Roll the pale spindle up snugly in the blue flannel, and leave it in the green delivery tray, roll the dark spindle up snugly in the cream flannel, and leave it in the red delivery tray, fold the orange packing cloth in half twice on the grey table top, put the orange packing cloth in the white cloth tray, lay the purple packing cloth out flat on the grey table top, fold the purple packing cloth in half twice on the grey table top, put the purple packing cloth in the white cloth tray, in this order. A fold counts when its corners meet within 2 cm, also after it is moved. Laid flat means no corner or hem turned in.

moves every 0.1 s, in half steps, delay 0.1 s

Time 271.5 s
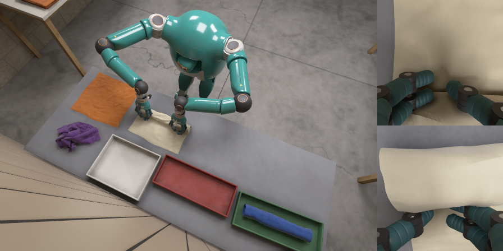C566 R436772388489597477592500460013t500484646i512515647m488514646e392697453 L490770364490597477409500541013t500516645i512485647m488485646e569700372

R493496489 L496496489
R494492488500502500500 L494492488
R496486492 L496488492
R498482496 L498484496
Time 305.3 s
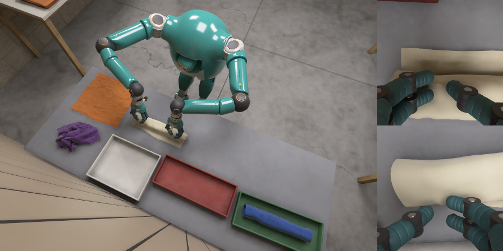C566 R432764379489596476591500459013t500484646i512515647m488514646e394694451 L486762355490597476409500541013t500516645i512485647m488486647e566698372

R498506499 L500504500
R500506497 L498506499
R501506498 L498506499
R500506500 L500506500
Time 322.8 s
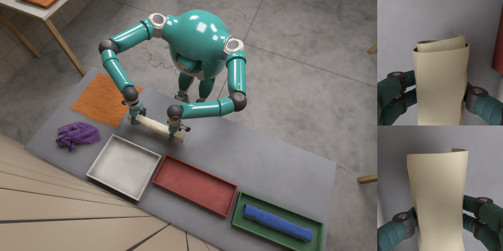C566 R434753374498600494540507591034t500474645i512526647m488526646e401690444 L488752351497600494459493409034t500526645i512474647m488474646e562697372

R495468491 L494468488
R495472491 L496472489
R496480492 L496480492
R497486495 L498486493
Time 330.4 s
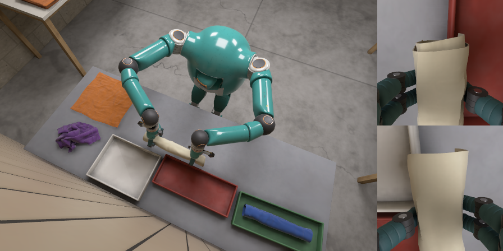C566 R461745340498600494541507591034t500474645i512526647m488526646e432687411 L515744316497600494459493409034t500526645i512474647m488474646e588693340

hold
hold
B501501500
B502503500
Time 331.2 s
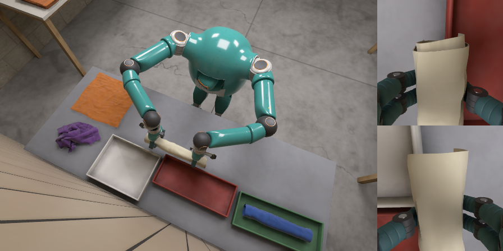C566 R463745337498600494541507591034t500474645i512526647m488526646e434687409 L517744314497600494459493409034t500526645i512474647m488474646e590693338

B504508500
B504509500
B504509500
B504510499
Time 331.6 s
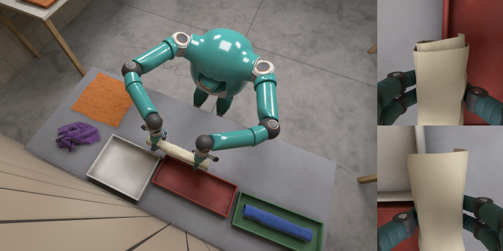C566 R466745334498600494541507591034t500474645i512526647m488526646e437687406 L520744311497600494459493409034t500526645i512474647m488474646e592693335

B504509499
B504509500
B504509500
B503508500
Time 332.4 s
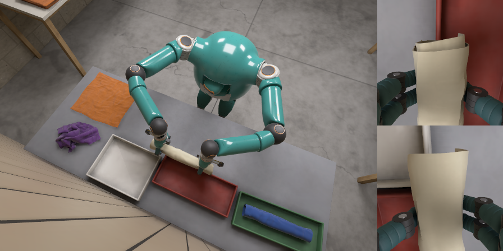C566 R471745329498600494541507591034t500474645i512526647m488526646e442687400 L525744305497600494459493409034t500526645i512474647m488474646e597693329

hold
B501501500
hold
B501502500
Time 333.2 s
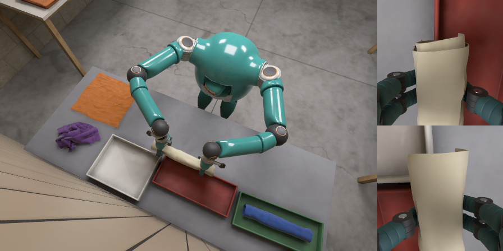C566 R473744327498600494541507591034t500474645i512526647m488526646e444687398 L527743303497600494459493409034t500526645i512474647m488474646e599693328

B504508500
B504509500
B504510500
B504510500
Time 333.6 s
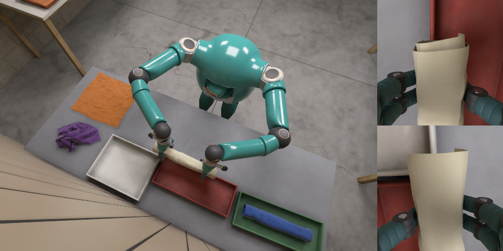C566 R475745324498600494541507591034t500474645i512526647m488526646e446687395 L529744300497600494459493409034t500526645i512474647m488474646e602693325

B504509500
B504509500
B504509499
B503508499
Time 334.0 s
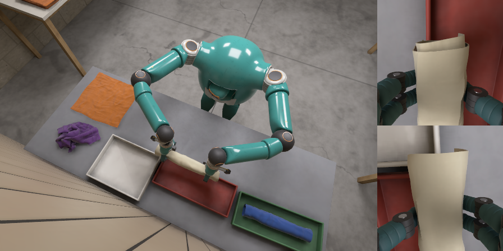C566 R478745321498600494541507591034t500474645i512526647m488526646e449687392 L532744297497600494459493409034t500526645i512474647m488474646e605693321

B503507500
B503507500
B503506500
B502504500
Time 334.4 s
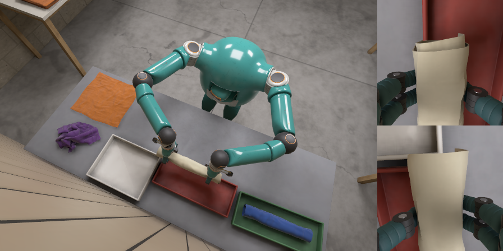C566 R480745318498600494541507591034t500474645i512526647m488526646e451687390 L534744294497600494458493409034t500526645i512474647m488474646e607693319

B501502500
hold
B500501500
B501502500
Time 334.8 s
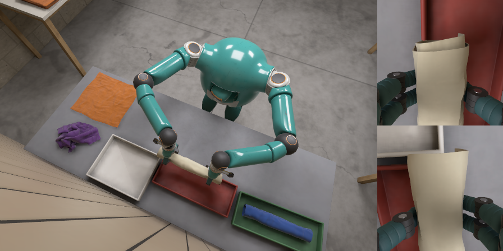C566 R481745318498600494541507591034t500474645i512526647m488526646e452687389 L535744294497600494458493409034t500526645i512474647m488474646e608693318

B502503500
B502505500
B502506500
B503507500
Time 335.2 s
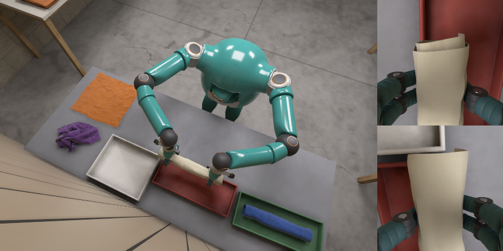C566 R482745316498600494541507591034t500474645i512526647m488526646e453687388 L536744292497600494458493409034t500526645i512474647m488474646e609693317

B504508500
B504509500
B504510500
B504510500
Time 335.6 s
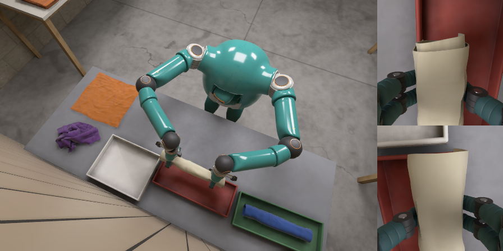C566 R485745313498600494541507591034t500474645i512526647m488526646e456687385 L538744289497600494458493409034t500526645i512474647m488474646e611693314

B504509500
B504509500
B504508500
B503508500
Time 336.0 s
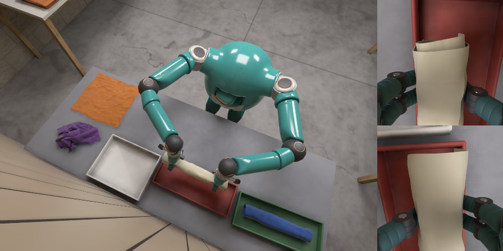C566 R488745310498600494541507591034t500474645i512526647m488526646e459687382 L541744286497600494458493409034t500526645i512474647m488474646e614693311

B503507500
B502505500
B502503500
B501502500
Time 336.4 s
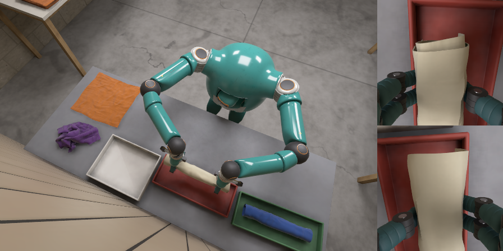C566 R490745308497600494541507591034t500474645i512526647m488526646e461687379 L544744284497600494458493409034t500526645i512474647m488474646e616693308

hold
hold
hold
hold
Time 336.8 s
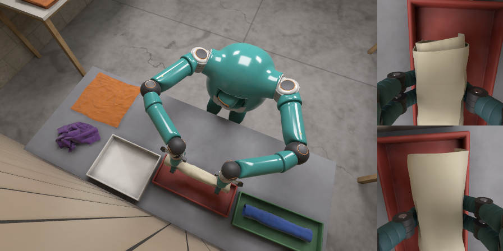C566 R490745308498600494541507591034t500474645i512526647m488526646e461687379 L544744284497600494458493409034t500526645i512474647m488474646e617693308

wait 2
R498500496 L498500496
R498500490 L498500490
R497502485 L497500485
R495502481 L495502481
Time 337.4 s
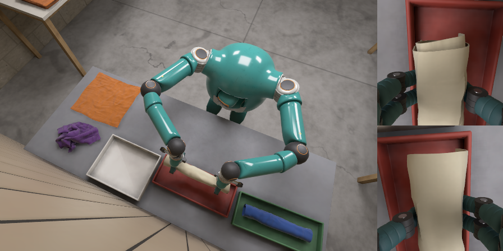C566 R490745307498600494541507591034t500474645i512526647m488526646e462687378 L543744283497600494458493409034t500526645i512474647m488474646e616693308

R493504477 L493504477
R493506477 L492506475
R493508477 L493508474
R493508477 L492508475
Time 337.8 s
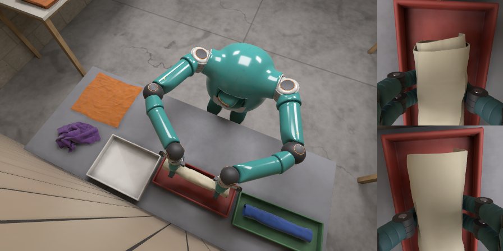C566 R488746302498600494541506591034t500474645i512526647m488526646e465689375 L542745278497600494459493409034t500526645i512474647m488474646e613694308

R493510477 L493510477
R495512478 L494510479
R495512481 L494512479
R495512481 L494512482
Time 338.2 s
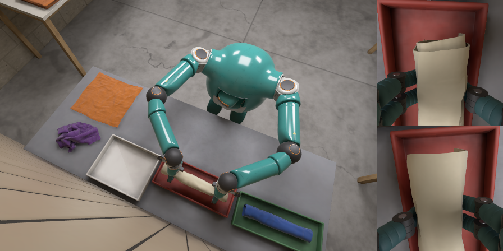C566 R487748297497600494541506591034t500474645i512526647m488526646e469690372 L541747273497600494458493409034t500526645i512474647m488474646e609695309

R495512483 L493514484
R497514485 L494514485
R497516485 L494516485
R494518485 L493518487
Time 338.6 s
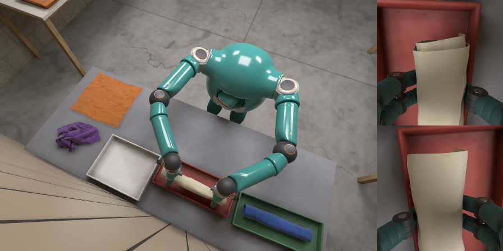C566 R486751293497600494541507591034t500474645i512526647m488526646e472693370 L540750269497600494458494409034t500526645i512474647m488474646e606697310

R496522486 L493522487
R497524487 L494524488
R498524490 L495524491
R499522494 L497522495
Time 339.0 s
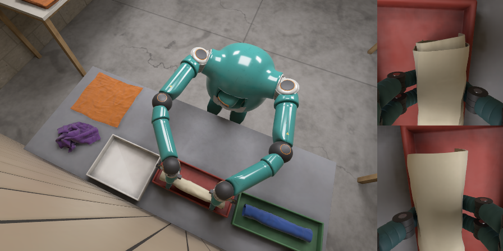C566 R484756290497600494541507591034t500474645i512526647m488526646e475695367 L538755266497600494458494409034t500526645i512474647m488474646e603699310

R502522501 L500522503
R505520507 L502520510
R507520513 L504518514
R509520518e483502512 L506520518
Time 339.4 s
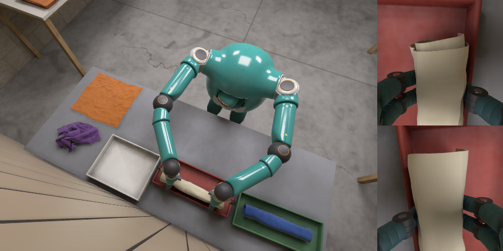C566 R484760290497600494541507591034t500474645i512526647m488526646e475698367 L538759266497600494459494409034t500526645i512474647m488474646e603701310

R509518518e483500512 L508520519
R512516517 L508516519
R511516519 L508516519
R509514518 L508514519
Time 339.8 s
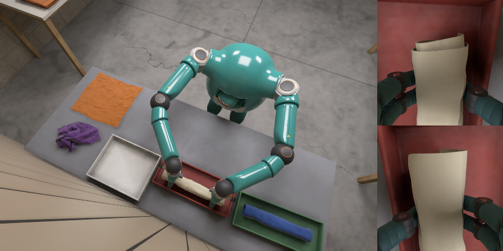C566 R486764294497600494541507591034t500474645i512526647m488526646e471699370 L540763270497600494459493409034t500526645i512474647m488474646e607704309

R507514516 L506514518
R507512513 L506512515
R507508511 L504510511
R505506507 L502508507
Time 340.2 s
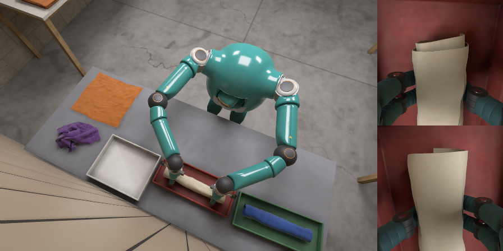C566 R488768297497600494541507591034t500474645i512526647m488526646e468700372 L541766273497600494459493409034t500526645i512474647m488474646e611705309

hold
R502500501
L499498502
hold
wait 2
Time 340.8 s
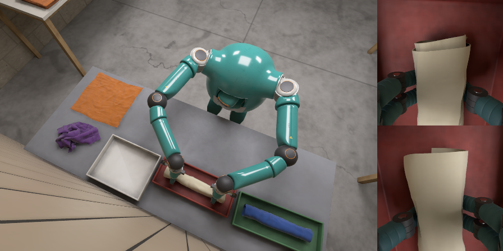C566 R488769299497600494541507591034t500474645i512526647m488526646e468701372 L542768274497600494459493409034t500526645i512474647m488474646e612706309

R500500500 L499500502
R500502500 L499502502
R502504501
R502504501 L500504500
R500504500 L500504500
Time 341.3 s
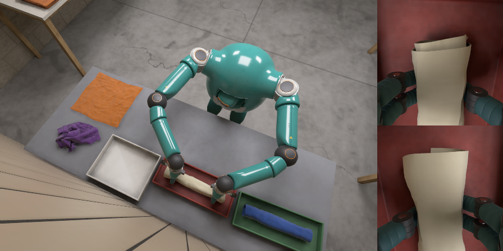C566 R488770299497600494541507591034t500474645i512526647m488526646e468701372 L542768275497600494459493409034t500526645i512474647m488474646e612706309

R500504500 L499504502
R500504500 L499504502
R502506501 L499506502
R503506500 L500506500
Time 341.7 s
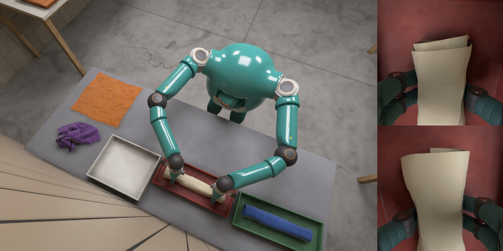C566 R488771299497600494541507591034t500474645i512526647m488526646e468702372 L542770275497600494459493409034t500526645i512474647m488474646e612706309

R503504500 L500506500
R500500500 L500498500
hold
hold
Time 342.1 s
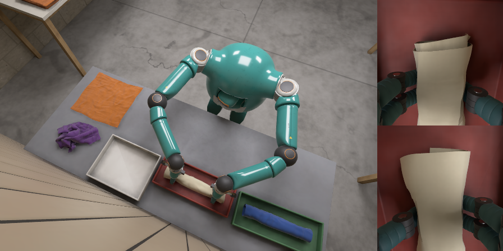C566 R488771299497600494541507591034t500474645i512526647m488526646e468702372 L542770275497600494459493409034t500526645i512474647m488474646e612707309

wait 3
Rt500516495i500488497m500488497 Lt500485496i500513497m500512497
Rt500506498i500496499m500496499 Lt500494498i500504498m500504498
Rt500492500i500508500m500508500 Lt500509500i500492500m500491500
Rt500484500i500515500m500515500 Lt500516500i500485500m500485500
Rt500482500i500516500m500516500 L500502500t500518500i500484500m500484500
R500500500t500489500i500510500m500510500 Lt500511500i500490500m500490500
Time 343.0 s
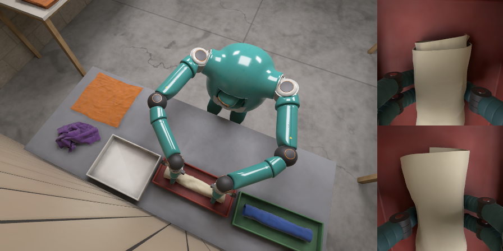C566 R488771299497600494541507591047t500468645i512532647m488532647e468702372 L542770275497600494459493409048t500533645i512468647m488468646e612707309

Lt500504500i500496500m500496500
Ri500501500m500501500 L500500500
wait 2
R500488500 L500488500
R500474500 L500472500
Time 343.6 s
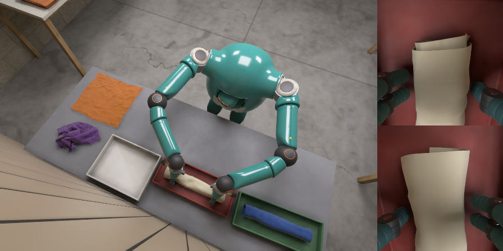C566 R488771299497600494541507591067t500457645i512541647m488541646e468702372 L542770275497600494459493409068t500543645i512458647m488458646e612707309

R500454500 L500454500
R500446503 L502444501
R502444504500502500500 L500444503500502500500
R502448504500506500500t500501500m500499500 L500448503500504500500t500499500
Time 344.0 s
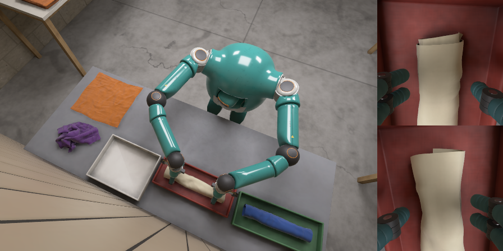C566 R488762299497600494541507591067t500457645i512541647m488541646e467698373 L542761275497600494459493409068t500543645i512458647m488458647e612702308

R500456503501516498500t500505500i500497500m500497500 L503458503501510498500t500496500i500503500m500503500
R500466503501526498500t500503500 L503466503501516498500t500497500
R499470504501532498500t500505500i500496500m500496500 L503472503501520498500t500495500i500504500m500504500
R501472506501532498500t500501500m500498500 L505474504501522498500t500498500
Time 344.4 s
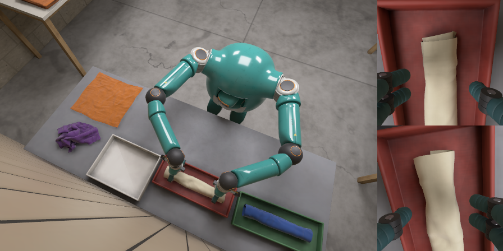C566 R489754300498600494548506587063t500460645i512540647m488540647e467693373 L543752276497600494454494412065t500541645i512459647m488459647e613698308

R499474507501532498500t500504500i500497500m500497500e499478504 L505476504501520498500t500496500i500503500m500503500
R499476507501532498500t500501500i500499500m500499500 L507478503501520498500t500499500
R498474509501532498500t500504500i500497500m500497500 L509478505501520498500t500496500i500503500m500503500
R500478510501532498500t500500501i500499500m500499500 L509478505501520498500t500499500
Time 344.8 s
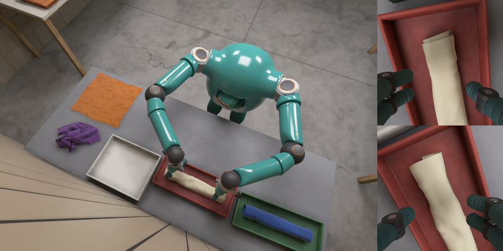C566 R489747301497600495570505571056t500463645i512537647m488537647e467689374 L544746276497600496439495421057t500537645i512463647m488463647e614695308

R498480512501532498500t500504500i500497500m500497500 L509480505501520498500t500496500i500503500m500503500
R497482510501532498500t500501500 L509482505501520498500t500499500
R497482510501532498500t500504499i500497499m500497499 L511484506501520498500t500496500i500503500m500503500
R498482512501530498500t500501500i500497500m500497500 L513486506501520498500t500499500
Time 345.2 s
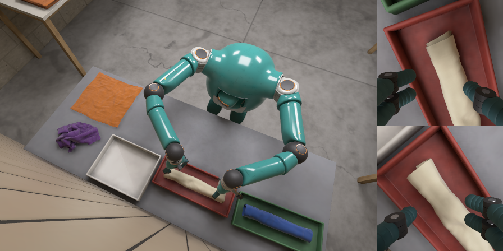C566 R488743303498600497584504555053t500465646i512535647m488535647e465687375 L546743277498600497429496430052t500535645i512465647m488465647e615693308

R497484513501530498500t500503500i500498500 L513486506501520498500t500497500i500503500m500503500
R496488515501532498500t500501500i500498500m500498500 L513488506501520498500t500499500
R496490515503532497500t500504500i500497500m500498500 L515490507501520498500t500497500i500503500m500503500
R497492516503532497500t500501500m500498500 L515492507501520498500t500499500
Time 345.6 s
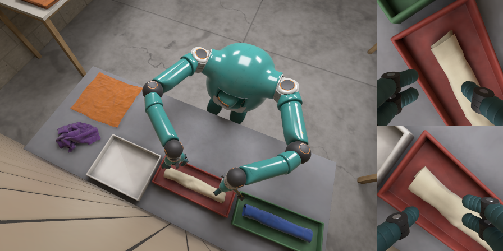C566 R488739306498600498594502534047t500468645i512532647m488532646e464686377 L548739279498600498419497441047t500532645i512468647m488468647e618691308

R496492517501532498500t500504500i500497500m500497500e489488514 L517494508501520498500t500497499i500503499m500503499
R496494517501530498500t500501500 L518494507501520498500t500500501i500501500m500501500
R496496515501528498500t500503500i500498500 L517496508501518498500t500497500i500503500m500502500
R496498515501524498500t500500501i500499500m500501500 L515498507501516498500t500499500i500501500
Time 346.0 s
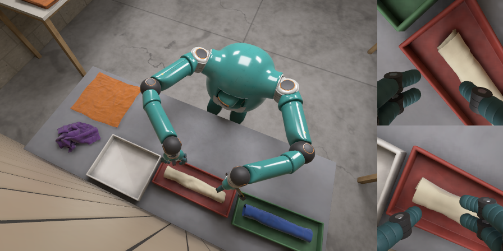C566 R487737310500600499600500508041t500471645i512529647m488529646e462684379 L552737281499600499410499456042t500530645i512471646m488471646e621691308

R496498512500518500500t500499500m500499500 L512500504501512498500t500497499i500503499m500503499
R498498509500512500500t500499500 L507500503501508498500t500501500i500500499m500501500
R499500504500508500500 Lt500501500i500499500m500499500
L500500500500502500500m500499501
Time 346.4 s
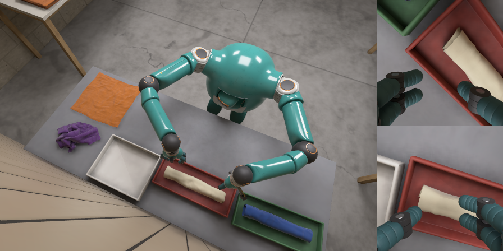C566 R486737312500600500600500493040t500471646i512528647m488529646e460683381 L555737282500600500407500464038t500528645i512473646m488473646e624691308

hold
hold
hold
B500499500
B499497500
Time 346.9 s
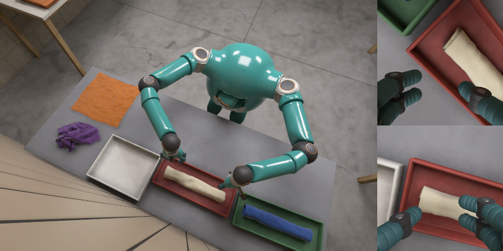C566 R486737312500600500600500492040t500471646i512528647m488528646e460684382 L555737282500600500406500465040t500529645i512472646m488472647e624691308

B499495500
B499493500
B498492500
R498500499 L500500500 B498490500
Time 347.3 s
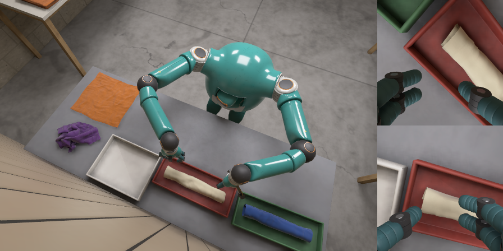C566 R484737314500600500600500492040t500471646i512528647m488528646e458684383 L553737283500600500406500465040t500529645i512472646m488472647e622691309

B498488500
B497486500
B496484500
B496482500
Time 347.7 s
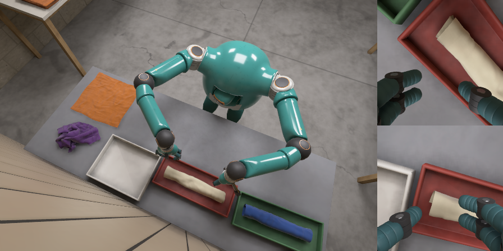C566 R480737317500600500600500492040t500471646i512528647m488528646e454684386 L548737286500600500406500465040t500529645i512472646m488472647e618691312

B496480500
B496478500
B496477500
B495476499
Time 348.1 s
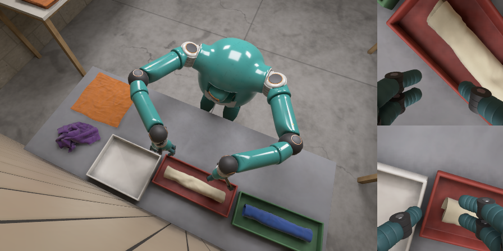C566 R472737322500600500600500492040t500471646i512528647m488528646e447684391 L541737292500600500406500465040t500529645i512472646m488472647e611691317

B494474499
B494473500
B494471500
B494470500
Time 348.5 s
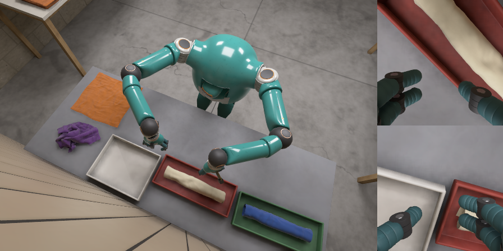C566 R463737329500600500600500492040t500471646i512528647m488528646e438684397 L532737299500600500406500465040t500529645i512472646m488472647e602691323

B494468500
B493467500
B493466500
B493466500
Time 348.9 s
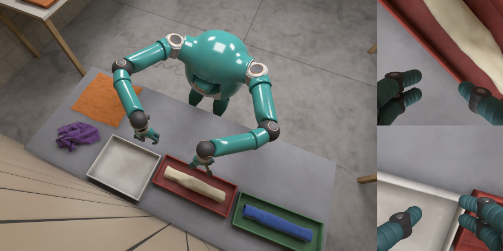C566 R451737337500600500600500492040t500471646i512528647m488528646e426684406 L520737307500600500406500465040t500529645i512472646m488472647e590691332

B493464500
B492463499
B492462499
B492462500
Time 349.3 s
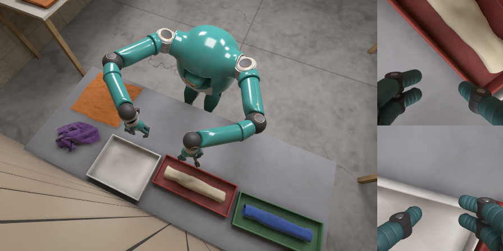C566 R440737345500600500600500492040t500471646i512528647m488528646e413684415 L509737315500600500406500465040t500529645i512472646m488472647e577691341

B492461500
B492460500
B492460500
B492459500
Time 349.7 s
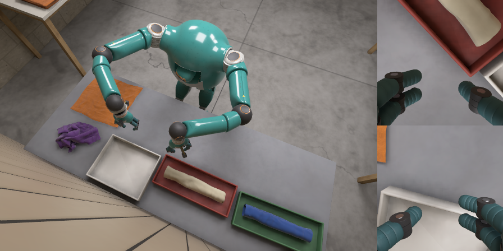C566 R424737357500600500600500492040t500471646i512528647m488528646e400684425 L493737326500600500406500465040t500529645i512472646m488472647e563691351

B492460500
B491459500
B491459499
B492459499
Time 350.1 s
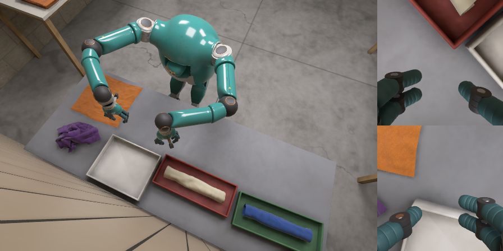C566 R409737368500600500600500492040t500471646i512528647m488528646e385684435 L478737337500600500406500465040t500529645i512472646m488472647e549691361

R500500500 B492459500
B492459500
B491459500
B491460500
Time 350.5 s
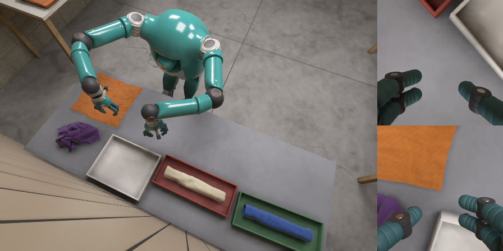C566 R395737378500600500600500491040t500471646i512528647m488528646e370684446 L463737347500600500406500465040t500529645i512472646m488472647e534691372

B492460500
B492461500
B492461499
B492462499
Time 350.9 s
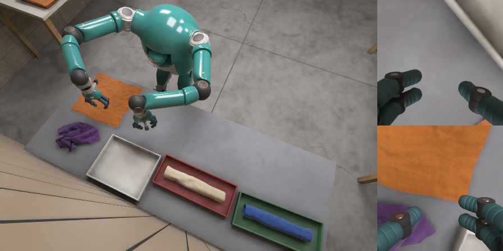C566 R382737387500600500600500491040t500471646i512528647m488528646e356684457 L450737357500600500406500465040t500529645i512472646m488472647e519691382

B493463500
B493464500
B493464500
B493465500
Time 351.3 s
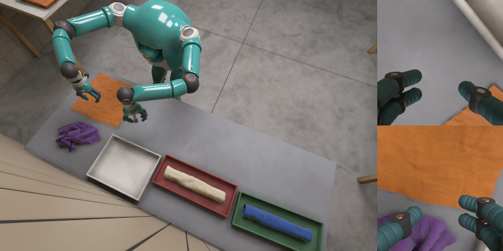C566 R369737397500600500600500491040t500471646i512528647m488528646e342684466 L437737366500600500406500465040t500529645i512472646m488472647e506691392

B493467500
B493468500
B493469500
B494470500
